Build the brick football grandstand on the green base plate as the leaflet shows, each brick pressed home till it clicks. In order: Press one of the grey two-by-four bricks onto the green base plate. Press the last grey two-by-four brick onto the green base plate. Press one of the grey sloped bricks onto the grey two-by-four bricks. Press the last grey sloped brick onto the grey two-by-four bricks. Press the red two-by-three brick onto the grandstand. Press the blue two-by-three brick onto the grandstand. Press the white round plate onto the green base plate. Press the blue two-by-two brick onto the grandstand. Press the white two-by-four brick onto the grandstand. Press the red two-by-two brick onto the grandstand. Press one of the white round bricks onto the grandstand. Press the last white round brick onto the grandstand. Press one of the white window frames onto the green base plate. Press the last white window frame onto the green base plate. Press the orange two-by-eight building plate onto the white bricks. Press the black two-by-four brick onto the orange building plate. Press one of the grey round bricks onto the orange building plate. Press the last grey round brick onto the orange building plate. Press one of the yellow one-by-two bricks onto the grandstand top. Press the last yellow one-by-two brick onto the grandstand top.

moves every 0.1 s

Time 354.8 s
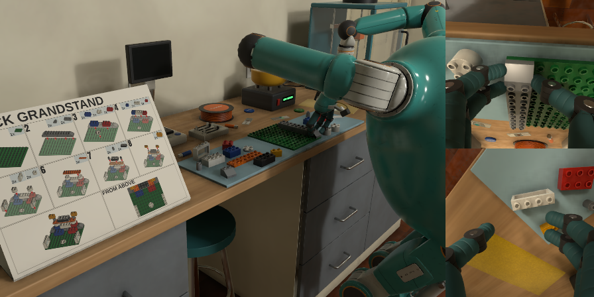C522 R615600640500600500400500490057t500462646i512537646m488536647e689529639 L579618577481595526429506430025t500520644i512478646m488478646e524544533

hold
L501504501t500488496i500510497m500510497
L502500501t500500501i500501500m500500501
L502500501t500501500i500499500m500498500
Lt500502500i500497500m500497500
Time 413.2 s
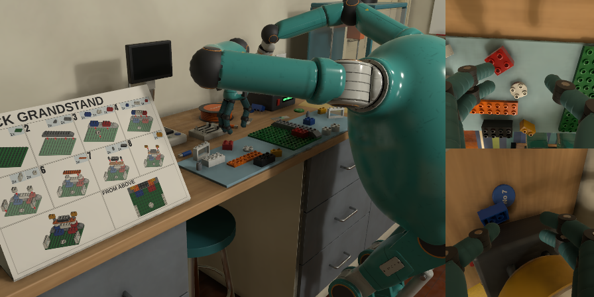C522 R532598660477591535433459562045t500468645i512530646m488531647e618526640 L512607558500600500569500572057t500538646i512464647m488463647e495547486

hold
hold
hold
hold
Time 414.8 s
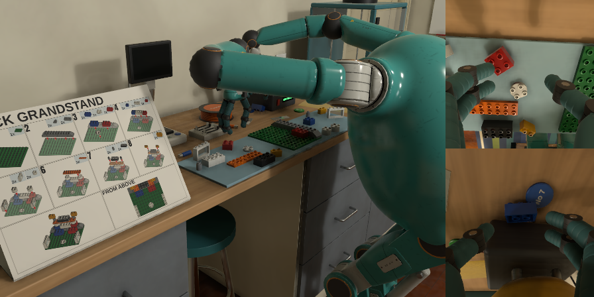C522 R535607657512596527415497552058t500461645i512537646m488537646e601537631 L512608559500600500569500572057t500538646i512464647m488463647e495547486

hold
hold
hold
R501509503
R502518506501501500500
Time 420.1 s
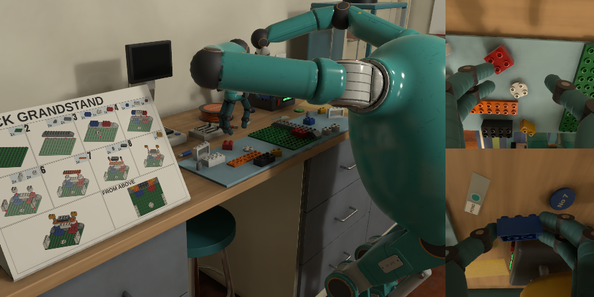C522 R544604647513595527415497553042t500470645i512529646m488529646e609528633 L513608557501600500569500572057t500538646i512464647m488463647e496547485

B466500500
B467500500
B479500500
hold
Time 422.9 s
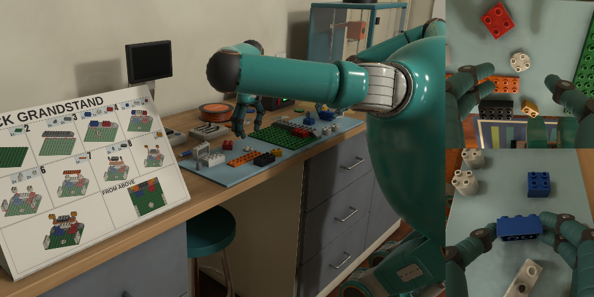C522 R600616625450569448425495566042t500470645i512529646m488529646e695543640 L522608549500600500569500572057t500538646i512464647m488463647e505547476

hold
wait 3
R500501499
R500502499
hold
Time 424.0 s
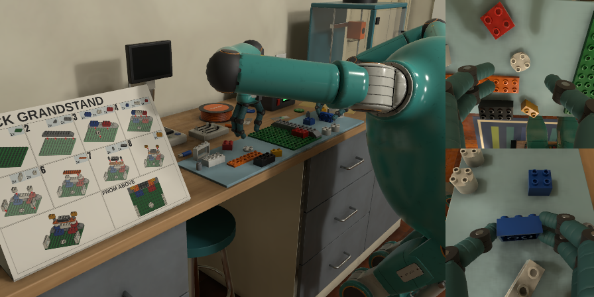C522 R600617625450569448425495566042t500470645i512529646m488529646e695543641 L522608549500600500569500572057t500538646i512464647m488463647e505547476

R500502500
R500500500
hold
hold
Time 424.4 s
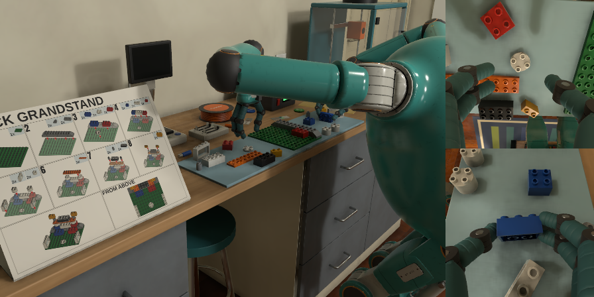C522 R600617625450569448425495566042t500470645i512529646m488529646e695543641 L522608549500600500569500572057t500538646i512464647m488463647e505547476

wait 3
R500500501t500513497i500489498m500489497
R500500501499500500500t500505499i500495499m500495499
Rt500499500i500501500m500501500
Rt500498500i500502500m500502500
Rt500497500i500503500m500503500
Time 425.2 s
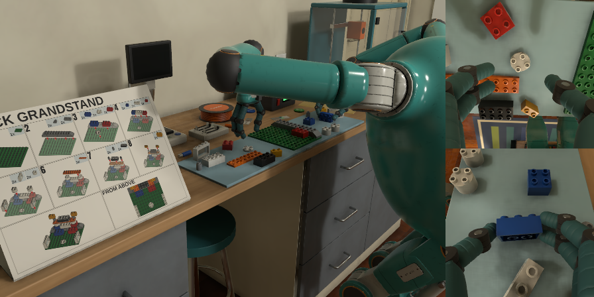C522 R600617625450569447425495566046t500468645i512530646m488530646e694544641 L522608549500600500569500572057t500538646i512464647m488463647e505547476

Rt500497500i500504500m500504500
Rt500494500i500506500m500506500
hold
Rt500497500
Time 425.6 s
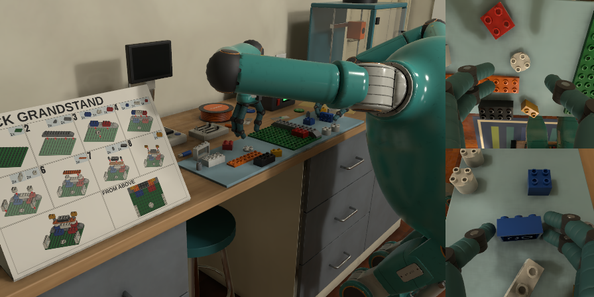C522 R600617625450569447425496566056t500462645i512536646m488536646e694544641 L522608549500600500569500572057t500538646i512464647m488463647e505547476

hold
hold
R500499499505499496500
R499498498510499491500
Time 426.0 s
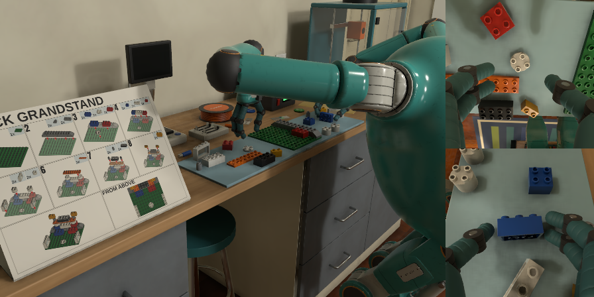C522 R600617625453573450424495565058t500462645i512537646m488537646e694543641 L522608549500600500569500572057t500538646i512464647m488463647e505547476

R498496498514500487500
R498496498517500485500
R498496498520500482500
R497496497522500480500
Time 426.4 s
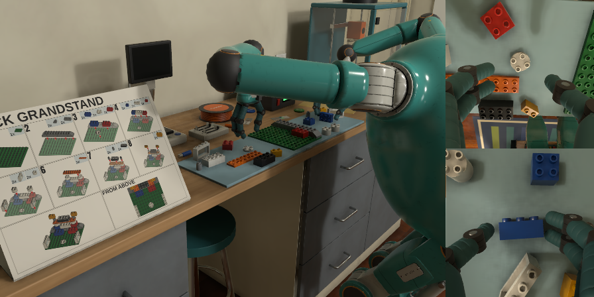C522 R600616624473592472423497563058t500462645i512537646m488537646e688539642 L522608549500600500569500572057t500538646i512464647m488463647e505547476

R497496498525500479500e456483505
R497497498526501478500
R496498497526501477500
R496500496526500477500
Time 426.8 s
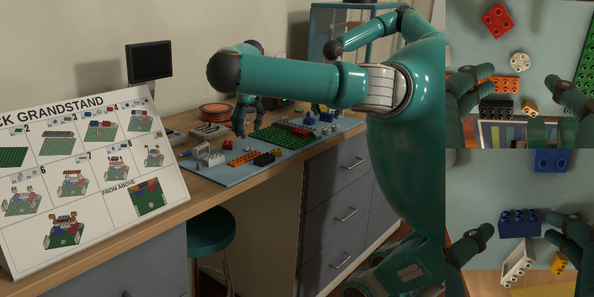C522 R599615624505599510422498563058t500462645i512537646m488537646e666532643 L522608549500600500569500572057t500538646i512464647m488463647e505547476

R497501497525500478500
R497502497524500479500
R497503497522500481500e437499481
R498503497519500484500
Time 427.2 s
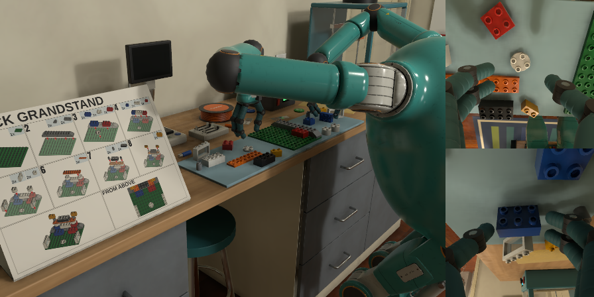C522 R598616624532585542421499562058t500462645i512537646m488537646e637531637 L522608549500600500569500572057t500538646i512464647m488463647e505547476

R499503498515500487500
R500503499512500489500
R500502499507500494500
R500501499502500498500
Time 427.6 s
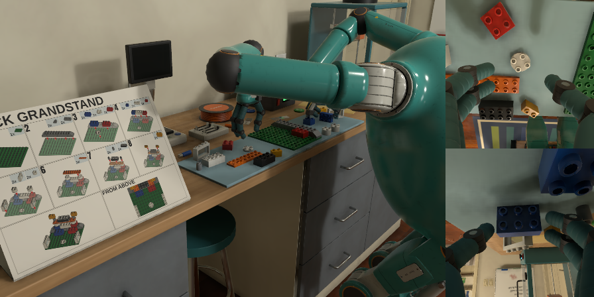C522 R598616623542573554421499562058t500462645i512537646m488537646e624533631 L522608549500600500569500572057t500538646i512464647m488463647e505547476

R500500500
hold
hold
R499501499
R499502498t500504500i500496500m500496500
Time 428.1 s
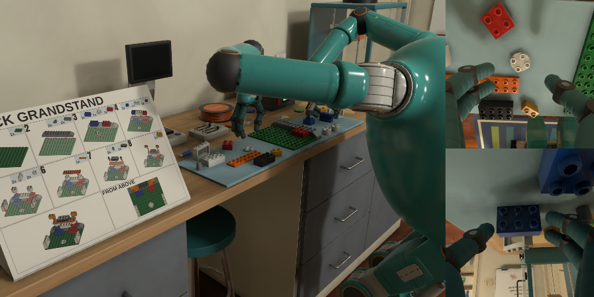C522 R598616623542573554421500562058t500462645i512537646m488537646e624533631 L522608549500600500569500572057t500538646i512464647m488463647e505547476

R499502498t500505500i500495500m500495500
Rt500505500
Rt500505500i500495500m500495500
Rt500505500i500495500m500495500
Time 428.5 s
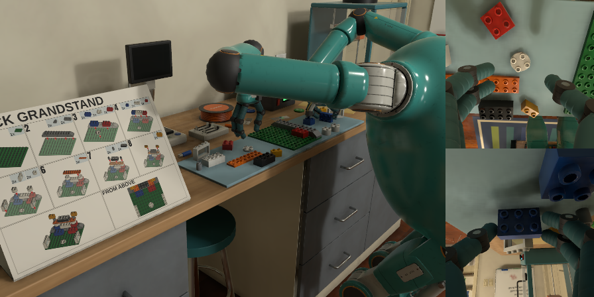C522 R598617623542573554421500562048t500467645i512532646m488532646e623534630 L522608549500600500569500572057t500538646i512464647m488463647e505547476

Rt500505500i500495500m500495500
Rt500501500i500499500m500499500
Rt500505499i500497499m500497499
Rt500510498i500493499m500493499
Rt500513497i500491498m500491498
hold
Rt500513497i500490498m500490498
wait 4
R500497500
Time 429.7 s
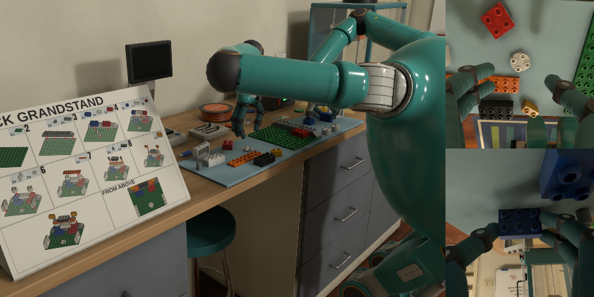C522 R598617623542573554421500562043t500470645i512530646m488530646e623534630 L522608549500600500569500572057t500538646i512464647m488463647e505547476

R500494499
R500493500497500502500e508491502
R501494501492500506500
R502495502487500510500
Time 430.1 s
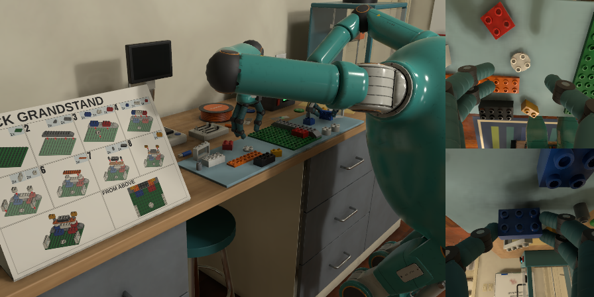C522 R598614623539577550421500562043t500470645i512530647m488530646e627531632 L522608549500600500569500572057t500538646i512464647m488463647e505547476

R503495503482500514500
R504497503477500518500
R504498504473501521500
R504500505470500523500e578508515
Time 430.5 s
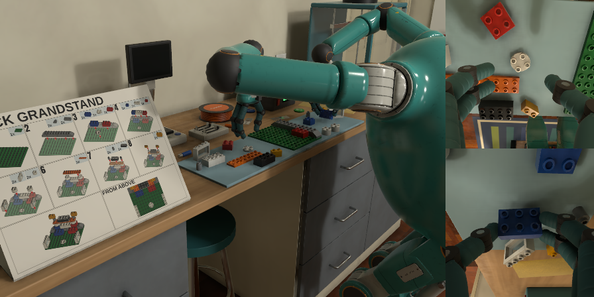C522 R599613623517596521422501562042t500470645i512530646m488530646e652530641 L522608549500600500569500572057t500538646i512464647m488463647e505547476

R504502505469500524500
R504504504470500523500
R504506504472500522500
R503506504476501520500
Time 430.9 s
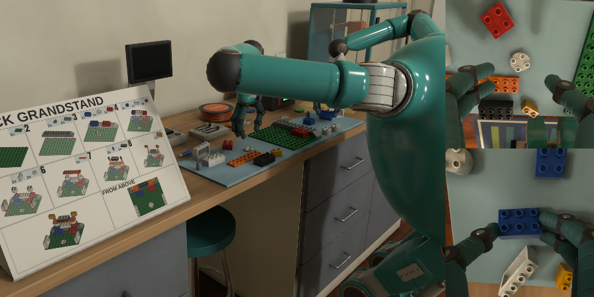C522 R600615624484596477421502561042t500470645i512530646m488530646e681537643 L522608549500600500569500572057t500538646i512464647m488463647e505547476

R502507504481501516500
R501508502486500511500
R500507501491500507500
R500505501496500504500
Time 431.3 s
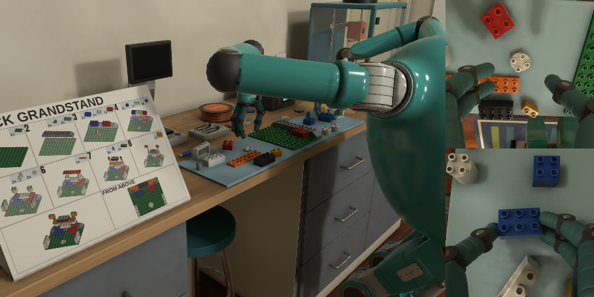C522 R600617625467584457421501562042t500470645i512530647m488530646e689541642 L522608549500600500569500572057t500538646i512464647m488463647e505547476

R501503500
hold
hold
hold
R500502500t500506498i500495499m500495499
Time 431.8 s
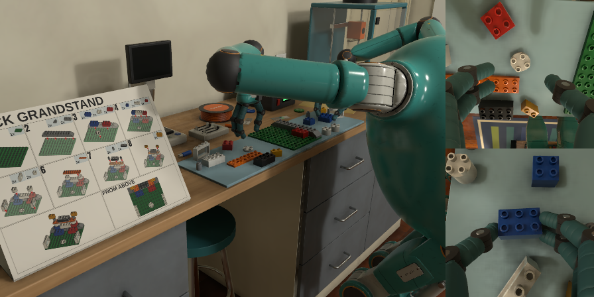C522 R600618625466583456421500562042t500470645i512530647m488530646e689542642 L522608549500600500569500572057t500538646i512464647m488463647e505547476

R500503499499499499500t500501500i500499500m500500501
Rt500499500i500502500m500502500
R501503499t500498500i500503500m500503500
Rt500497500i500504500m500505500
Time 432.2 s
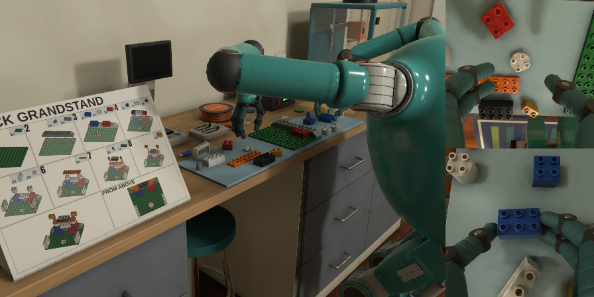C522 R600618625466583456421501561047t500467646i512532647m488531646e689542642 L522608549500600500569500572057t500538646i512464647m488463647e505547476

Rt500493500i500506500m500508501
Rm500509501
Rt500496500m500511501
Rm500512502
Rm500513502
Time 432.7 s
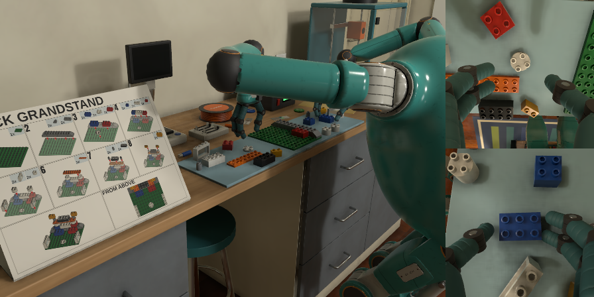C522 R600618625467583456421501561056t500461646i512537647m488533646e689542642 L522608549500600500569500572057t500538646i512464647m488463647e505547476

Rm500513502
Rm500514502
Rm500515501
Rm500516501
R498503501501500499500m500517501
R498501500504500496500
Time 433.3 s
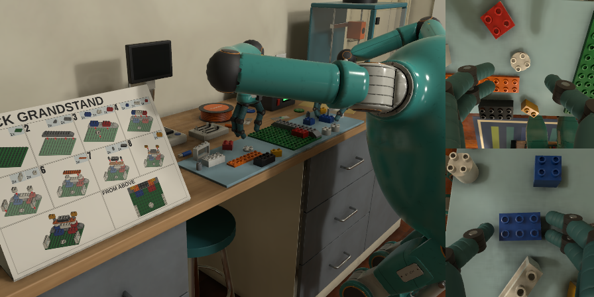C522 R600618625467584457421501561059t500461646i512537647m488538646e689542642 L522608549500600500569500572057t500538646i512464647m488463647e505547476

R498499499507500492500m500514501
R496498497513501488500e480487502
R495498496519501484500m500505501e471486504
R495498495522501483500m500499500e464488504
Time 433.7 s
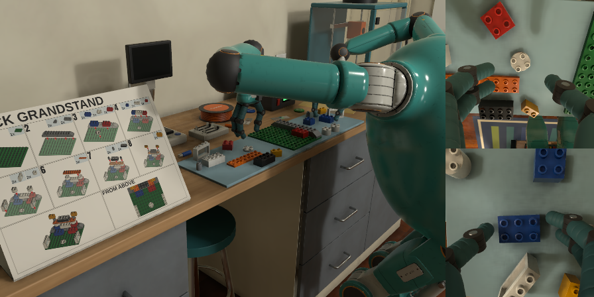C522 R599617624484596477422502562065t500461646i512537647m488550647e681538643 L522607549500600500569500572057t500538646i512464647m488463647e505547476

R495500496521501484500m500490500e457487502
R497502497517501487500m500488499e461491500
R497501498512500491500
R499502499506500495500
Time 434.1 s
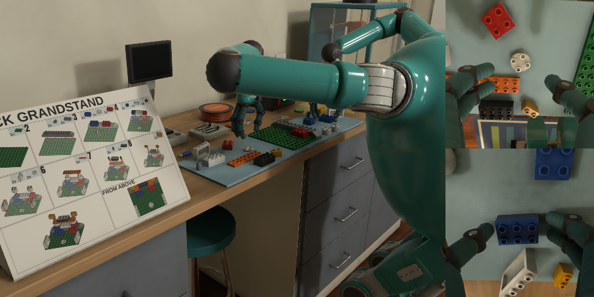C522 R598618623500600500422501563059t500461646i512537647m488539647e666534644 L522608549500600500569500572057t500538646i512464647m488463647e505547476

Rm500498500
hold
hold
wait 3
R502499498t500505500i500495500m500495500
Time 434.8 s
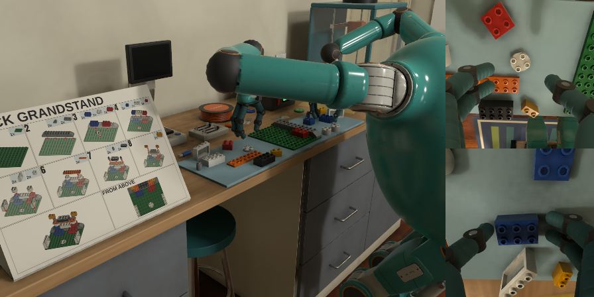C522 R598618623501600500423501563059t500461646i512537647m488538647e665534644 L522608549500600500569500572057t500538646i512464647m488463647e505547476

R503498497500499501500
Rt500505500i500495500m500495500
Rt500505500i500495500m500495500
Rt500505500i500495500m500495500
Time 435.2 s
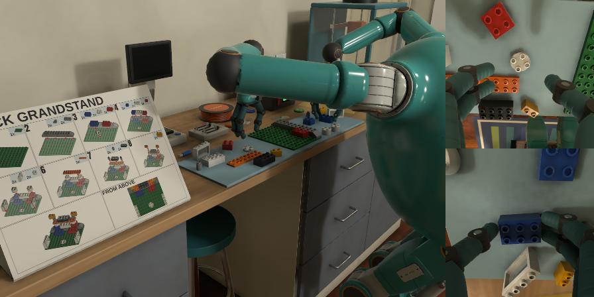C522 R599618622500600500422500563047t500468646i512531647m488532647e666534644 L522608549500600500569500572057t500538646i512464647m488463647e505547476

Rt500506500i500495500m500495500
Rt500501500i500499500m500499500
Rt500508498i500494499m500494499
Rt500516495i500488497m500489497
Rt500521493i500484496m500484496
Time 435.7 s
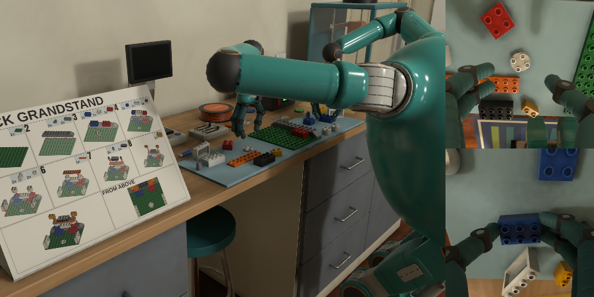C522 R599618622500600500422500563042t500470645i512530647m488530647e666534644 L522608549500600500569500572057t500538646i512464647m488463647e505547476

hold
Rt500520494i500483496m500484496
R499499499t500523493i500481495m500481495
R497492498t500525491i500479494m500479494 L499500500
R493484496500501500500t500526491 L499499500
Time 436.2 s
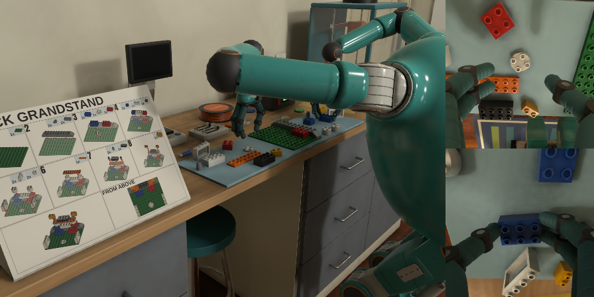C522 R598616622500600500422500563041t500471645i512529647m488530646e666533643 L522608549500600500569500572057t500538646i512464647m488463647e505547476

R482478489 L499499500
R471477481500501500500i500479494
R462479475500502500500e461489493
R457484473500502500500e453490489
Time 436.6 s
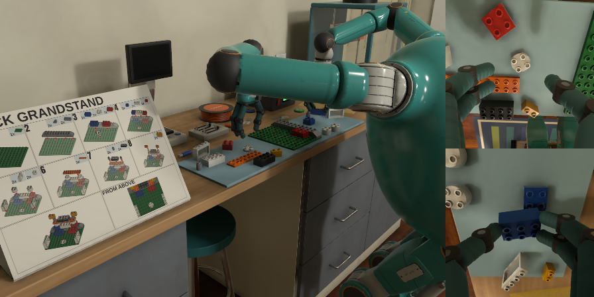C522 R587607615500600500424500564039t500472645i512530647m488526646e655529641 L522607549500600500569500572057t500538646i512464647m488463647e505547476

R455489472500502500500i500477493m500485496e451492486
R455493471500502500500
R454496470500503501500
R455500471
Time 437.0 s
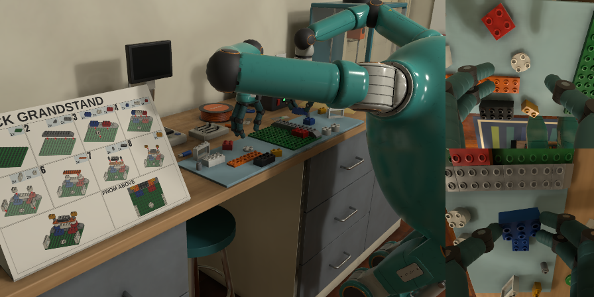C522 R568603602500600500426500567039t500472645i512530647m488526646e633528634 L522607549500600500569500572057t500538646i512464647m488463647e505547476

R458505473500502500500e457505477
R464509476500502500500e462506477
R475512484
R486512492
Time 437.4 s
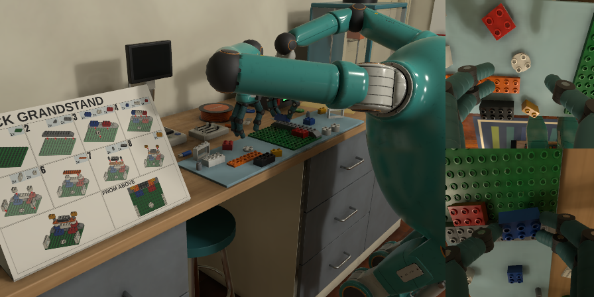C522 R552607592501600500428501569039t500472645i512530647m488526646e617530625 L521607549500600500569500572057t500538646i512464647m488463647e505547476

R495508497
hold
R500500500500500501500
R500500500
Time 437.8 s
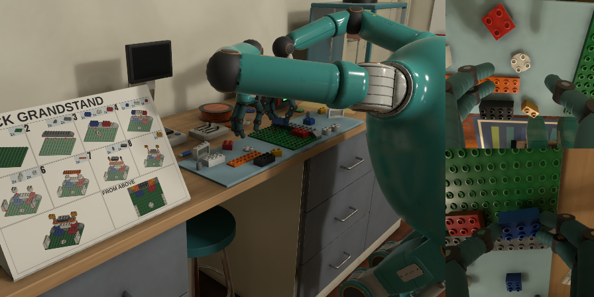C522 R551609591500600500428500569039t500472645i512530647m488526646e616532624 L522607549500600500569500572057t500538646i512464647m488463647e505547476

hold
hold
hold
R500500500502501499500 L497500497
R500500499505501497500 L493500493
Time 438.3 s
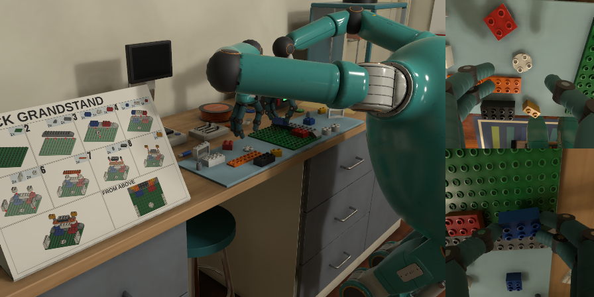C522 R551609591501600502428499570039t500472645i512530647m488526646e615532624 L521607548500600500569500572057t500538646i512464647m488463647e505547476

R499500498508501496500 L488500488
R499500498511501494500 L485500485
R499500497513501493500 L484500483
R499500497514501493500 L485500484
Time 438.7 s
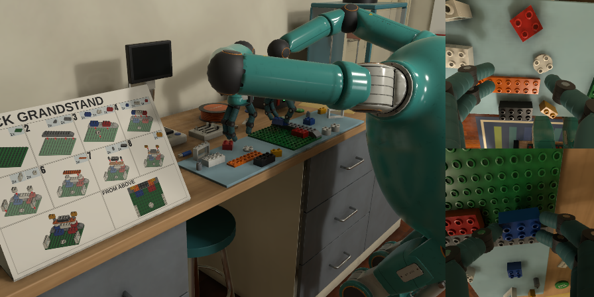C522 R551609590510598519429494570039t500472645i512530647m488526646e609530616 L514607542500600500569500572057t500538646i512464647m488463647e506546469

R499501498513501494500 L487500487
R499501498511501495500 L491500491
R500501499508501496500e488499483 L495500495
R500501499505500497500
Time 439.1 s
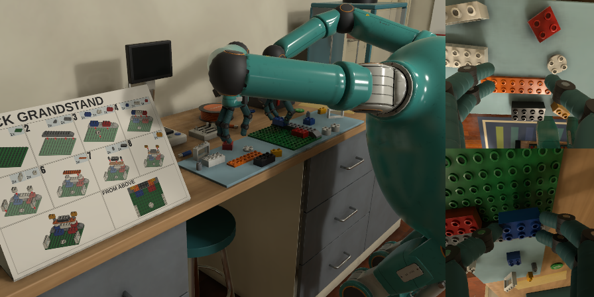C522 R551609590517593532429489570039t500472645i512530647m488526646e602529608 L511607538500600500569500572057t500538646i512464647m488463647e507545464

R500500499503500498500
Ri500476492
R500500500
hold
hold
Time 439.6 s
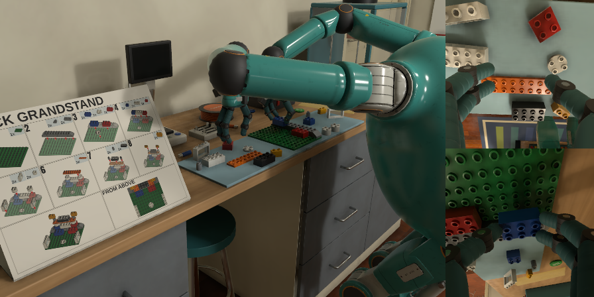C522 R551609590518592534429488569039t500472645i512530647m488526646e601529606 L511607538500600500569500572057t500538646i512464647m488463647e507545464

R500508500499500500500
R501514500
R502513501499500501500
R502508500
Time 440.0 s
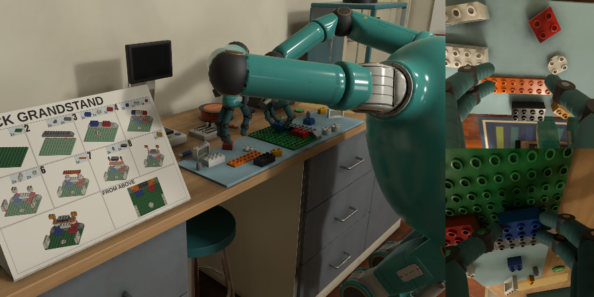C522 R551614590517593533429489570039t500472645i512530647m488526646e601532607 L511607538500600500569500572057t500538646i512464647m488463647e507545464

R502504500
hold
R500501501
R499502502
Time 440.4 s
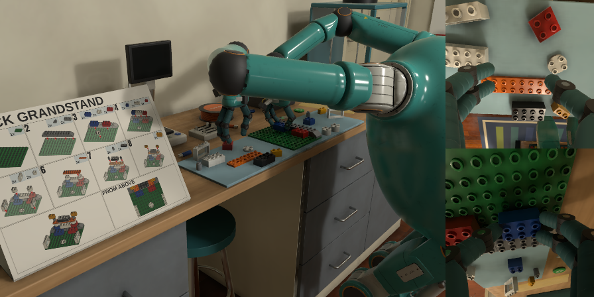C522 R552614590517593533429488570039t500472645i512530647m488526646e601532607 L511607538500600500569500572057t500538646i512464647m488463647e507545464

R498502503
R498502503
R499501501
R500502500
R500504500
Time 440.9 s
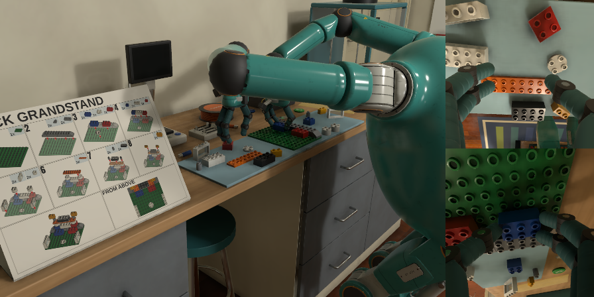C522 R551615590517593533429489570039t500472645i512530647m488526646e601532607 L511607538500600500569500572057t500538646i512464647m488463647e507545464

R500506500
R500506500
R500506500
hold
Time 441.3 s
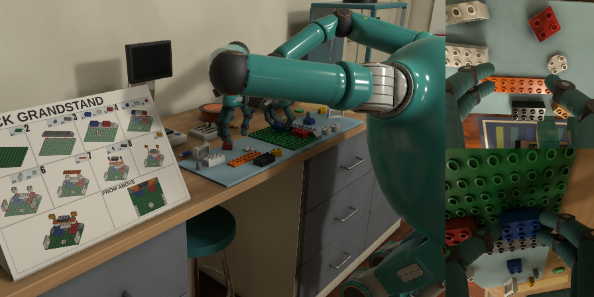C522 R551615590517593533429488569039t500472645i512530647m488526646e601533607 L511607538500600500569500572057t500538646i512464647m488463647e507545464

hold
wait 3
R500508500
R500510500
R500512500
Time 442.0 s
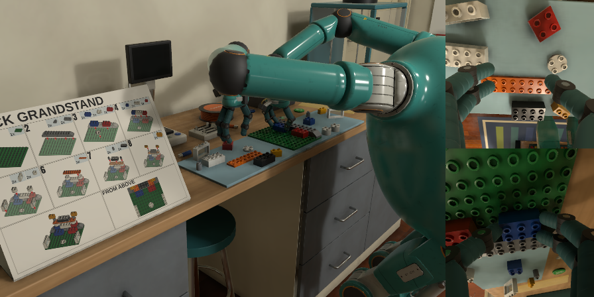C522 R551616590517593533429488569039t500472645i512530647m488526645e601533607 L511607538500600500569500572057t500538646i512464647m488463647e507545464

R500513500e497503497
Ri500478494m500483495e497504498
hold
hold
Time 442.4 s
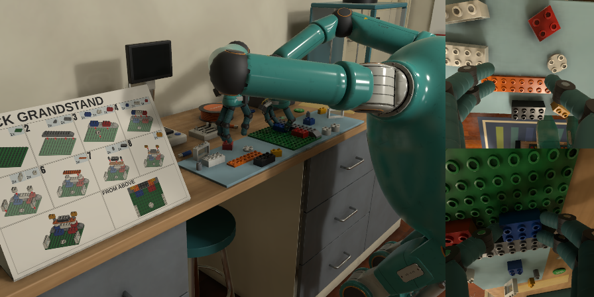C522 R552616590517593534429488569039t500473645i512530646m488527645e600533607 L511607538500600500569500572057t500538646i512464647m488463647e507545464

hold
Li500499500
Lt500506501i500494501m500494501
Lt500518503i500483503m500483503
Lt500529502i500475502m500473502
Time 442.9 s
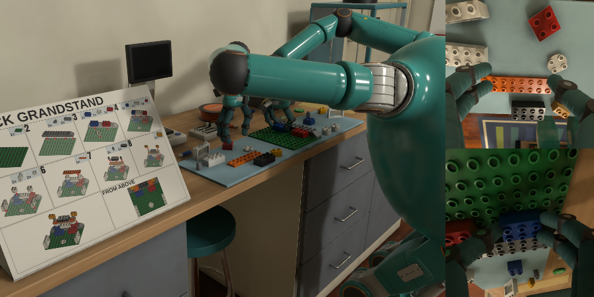C522 R552616590517593534429488569039t500473644i512530646m488527645e600533607 L511607538500600500569500572070t500544647i512457648m488457648e507545464

Lt500530499i500469499m500473500
Lt500520497m500480497
Lt500510497i500487497m500488497
Lt500504498
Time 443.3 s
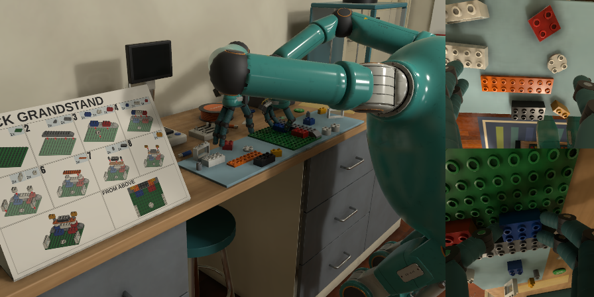C522 R552616590517593534429488569039t500473644i512530646m488527645e600533607 L511607538500600500569500572126t500573646i512428647m488429648e507545464

Lt500502499
R499511500t500518494i500483496m500487497
R499506500t500506498i500494499m500495499
R499501501t500499500i500501500m500501500
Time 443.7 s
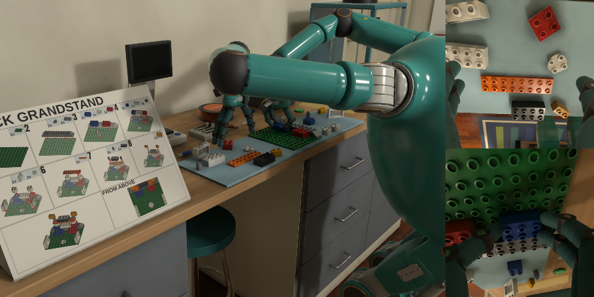C522 R552616590517593533429488569040t500472644i512531646m488527645e600533607 L511607538500600500569500572126t500575645i512426646m488427647e507545464

R499500500t500498500i500502500m500502500
Rt500498500i500503500m500504500
Rt500497500i500504500m500505500
R500499501t500493500i500505500m500508501
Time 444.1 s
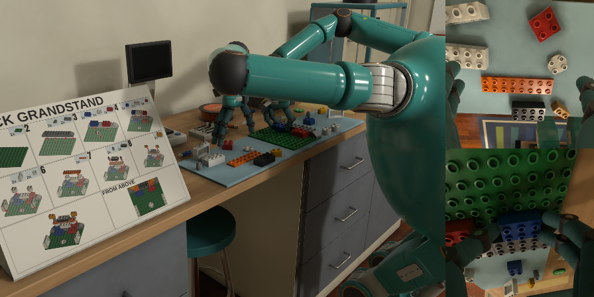C522 R551616590517593533429489570046t500469645i512534647m488530645e600532607 L511607538500600500569500572126t500575645i512426646m488427647e507545464

R503491503499500500500t500493501i500503500m500506501
R508481506498500501500t500495501m500504501 L501501501t500495500i500505500m500504500
R519476516494499503500 L506504506t500487500i500512500m500512500
R531477526490498505500t500504500i500496500m500496500e546480542 L511509512t500487500i500512500
